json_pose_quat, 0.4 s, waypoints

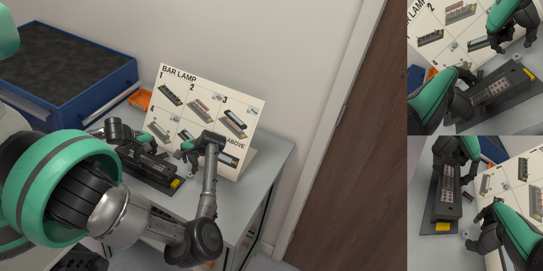R 489 -144 62, 0 -1 -100, 48 88 -1, 27, tips 15 18 124, 15 76 126, 7 43 74, -10 41 66, -21 39 59. L 426 -5 72, 0 0 -100, -100 -2 0, 47, tips 16 -16 124, 25 -78 125, 7 -78 125, -10 -43 56, -22 -42 51. Base. Camera -199 -571 939, 65 36 -67, 52 -85 5
{"right": {"position": [0.489, -0.144, 0.062], "rotation": [0.000, -0.246, -0.969, 0.004], "gripper": 0.027, "thumb": [0.015, 0.018, 0.124], "index": [0.015, 0.076, 0.126], "middle": [0.007, 0.043, 0.074], "ring": [-0.010, 0.041, 0.066], "little": [-0.021, 0.039, 0.059]}, "left": {"position": [0.426, -0.005, 0.072], "rotation": [0.000, -0.714, 0.700, -0.002], "gripper": 0.047, "thumb": [0.016, -0.016, 0.124], "index": [0.025, -0.078, 0.125], "middle": [0.007, -0.078, 0.125], "ring": [-0.010, -0.043, 0.056], "little": [-0.022, -0.042, 0.051]}, "base": [0.000, 0.000, 0.000]}

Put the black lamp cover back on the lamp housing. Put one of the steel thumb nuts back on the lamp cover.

{"right": {"rotation": [0.000, -0.251, -0.968, 0.004], "gripper": 0.026, "index": [0.014, 0.076, 0.126], "middle": [0.007, 0.043, 0.075], "ring": [-0.010, 0.041, 0.064], "little": [-0.022, 0.040, 0.058]}, "left": {"position": [0.426, -0.005, 0.062], "rotation": [0.000, -0.710, 0.705, -0.003], "gripper": 0.033, "thumb": [0.019, -0.058, 0.110], "index": [0.022, -0.055, 0.120], "middle": [0.005, -0.058, 0.118], "little": [-0.022, -0.041, 0.051]}, "base": [0.000, 0.001, 0.001]}
